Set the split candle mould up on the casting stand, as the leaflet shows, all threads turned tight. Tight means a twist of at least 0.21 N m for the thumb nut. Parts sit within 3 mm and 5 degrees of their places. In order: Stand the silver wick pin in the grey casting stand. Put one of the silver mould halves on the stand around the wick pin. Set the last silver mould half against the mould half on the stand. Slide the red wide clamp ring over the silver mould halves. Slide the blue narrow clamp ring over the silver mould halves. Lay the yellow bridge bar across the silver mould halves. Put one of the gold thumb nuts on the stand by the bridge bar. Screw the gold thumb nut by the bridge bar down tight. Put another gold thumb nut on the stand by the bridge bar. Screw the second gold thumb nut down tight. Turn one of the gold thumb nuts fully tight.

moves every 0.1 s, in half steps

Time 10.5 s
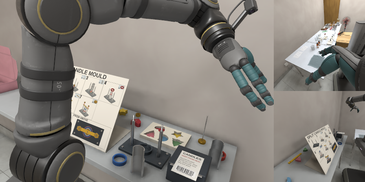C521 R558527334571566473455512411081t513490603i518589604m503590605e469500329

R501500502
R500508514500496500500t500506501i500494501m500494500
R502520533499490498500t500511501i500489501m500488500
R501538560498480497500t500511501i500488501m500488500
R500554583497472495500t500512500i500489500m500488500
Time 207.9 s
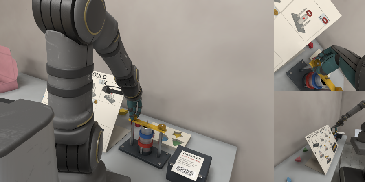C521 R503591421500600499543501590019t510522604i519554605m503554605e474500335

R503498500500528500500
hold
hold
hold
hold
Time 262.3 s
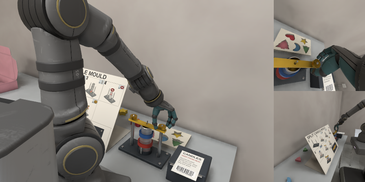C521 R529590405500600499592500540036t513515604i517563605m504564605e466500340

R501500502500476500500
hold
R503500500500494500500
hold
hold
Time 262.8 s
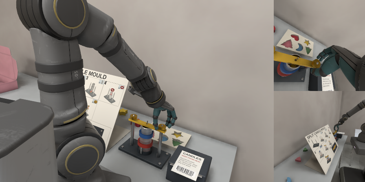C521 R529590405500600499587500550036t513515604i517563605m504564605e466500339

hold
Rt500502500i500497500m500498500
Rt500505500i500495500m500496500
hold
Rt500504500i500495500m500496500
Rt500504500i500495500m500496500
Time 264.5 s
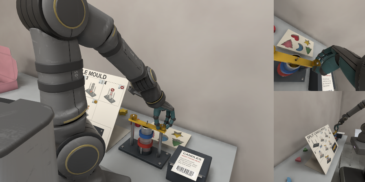C521 R529590405500600499587501550020t512522604i519555605m503554605e466500339

hold
R500500500500514500500
R500500500500528500500
R500500500500538500500
R502498499500540500500t505524491i499483494m501491496
R502500499500542500500t506526490i498481493m501490496
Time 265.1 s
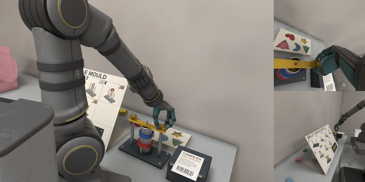C521 R528590405500600499594500533020t509523604i519555605m503555605e466500341

R502500499500542500500t508529488i498480492m501488495
R502500499500542500500
R502500499500540500500t510529487
R500498500500528500500i498480492
hold
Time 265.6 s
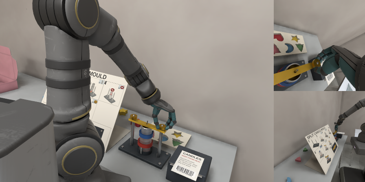C521 R529590405500600500600500505018t507524603i519554605m504554605e470500344

Rt513529488
hold
hold
R501500502500514500500t515529487
R501500502500526500500
R501500502500526500500
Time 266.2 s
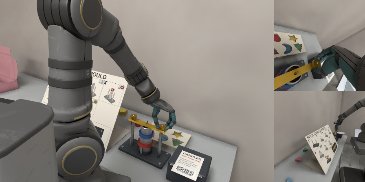C521 R529590405500600500600500498018t507524603i520554605m504554605e472500345

hold
Rt517530486i497479491m500490496
hold
hold
R501498504500514500500t518530486i494479491
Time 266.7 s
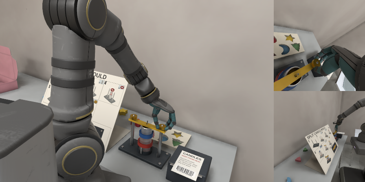C521 R529590404500600500600500491017t507524603i523553605m503553604e473500346

R501498504500526500500
R501500504500526500500
Rt518530485i502479492m500493497
Rt506528488i504480492
hold
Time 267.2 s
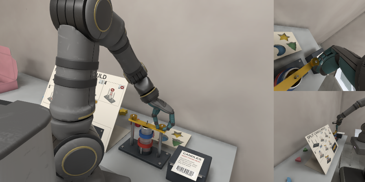C521 R528591403500600499598500479014t510525603i515555605m503548602e476500347

hold
R502498513t505513496i499489497m500499500
Rt503499500i498499499m500501500
Rt504498501i497501500m500501500
R503498510501498502500t504498501i499501500m500501500
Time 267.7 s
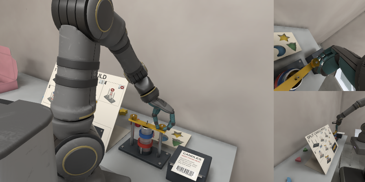C521 R529590404500600499598500478017t506524603i516557605m503550603e476500347

Rt504498500i499501500m500502500
Rt503498500i499502500m500502500
R502500506t504493500i500508499m500510500
Rt505492501i501508500m501512501
Rt504494501i502504500m501513501
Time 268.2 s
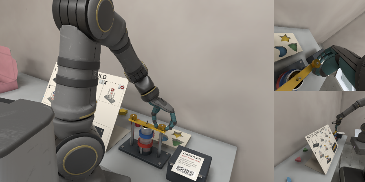C521 R529590405500600500598500479033t511517604i515564605m502559604e477500348

Rt502498500i502499500m501505501
Rm501500501
Rt500501500i501499500
hold
hold
R504500502
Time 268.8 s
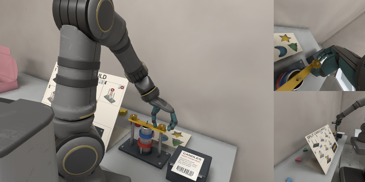C521 R529590405499600500598500479036t513515604i518564605m504564605e477500348

R511500505
R513502505
R512500504
R511500502
R510500503
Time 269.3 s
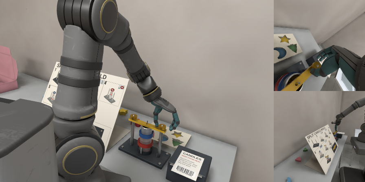C521 R531590406499600500598501479038t513514604i518564605m504564605e478501348

R511500505
R510500507t500502500
Rt500503500
Rt500504500
Rt500505500
R503500500t500506500
Rt500507500
hold
R506500501t500508500
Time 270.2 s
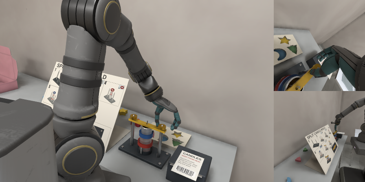C521 R532590407500600500598500479039t512512605i518564605m504564605e480501349

R508500504t501508499
R509500506
R509500506t501509499
R508500504t500509499
hold
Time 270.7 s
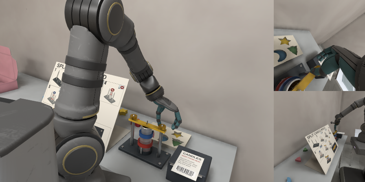C521 R533590408499600500598501479036t514515605i518564605m504564605e481501350

hold
Rt499506499
hold
R502500499t498505499
R495500496
R488500494
R483500490t497504499
R481500487t497502499
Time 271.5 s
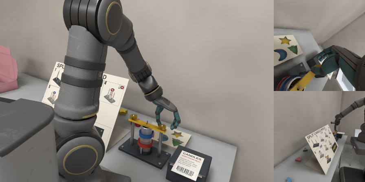C521 R532590407500600500598500479032t515519604i518564605m504564605e480501349

R482500486t496500499
R485500486t495499500
hold
Rt497499500
Rt501498500
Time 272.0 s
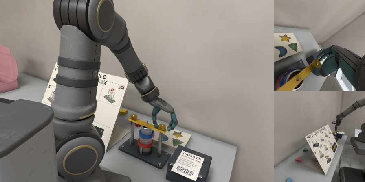C521 R529590405500600500598500479033t510518604i518564605m504564605e477501348

R500500500t502497501
hold
R500496500
R500480500
R501464502
R501466502
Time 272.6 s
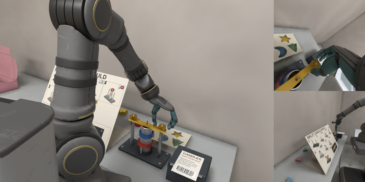C521 R529588405499600500598500479036t512515605i518564605m504564605e475500347

hold
hold
hold
R496478491507498495500t501494500i500505500m500506500e475498476
R484444474515498490500t501493500i500507500m500507500e435500443
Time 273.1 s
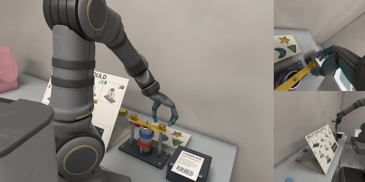C521 R529585405500600500598500479038t512514605i518565605m504565605e473500345

R474414460523500484500e398508411
R466400448527500483500e383524394
R468408452526500484500
R475426461522500487500
R484452474514500492500
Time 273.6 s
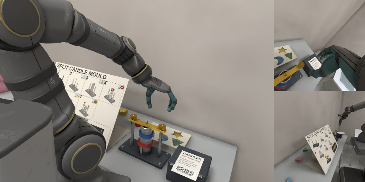C521 R523566396512597519597492479049t513508605i518571605m504570605e451505325

R494476487507500495500
hold
hold
hold
hold
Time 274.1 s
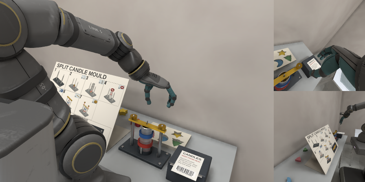C521 R522563394514597522597491479050t513508605i518571605m504570605e448507322

hold
hold
hold
hold
hold
